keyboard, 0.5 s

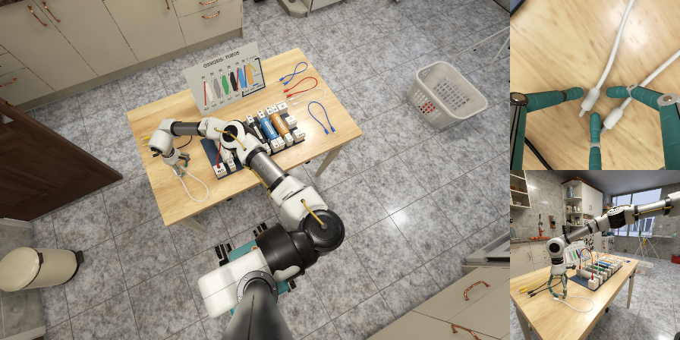R -377 1111 432, 0 100 0, -69 0 -72, 36, tips 0 -24 199, 21 12 199, -21 12 199. Base. Camera 1122, 0 93 36, 100 0 0

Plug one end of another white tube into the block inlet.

> x15 thumb 0 10 0 index -7 -3 0 middle 8 -4 0
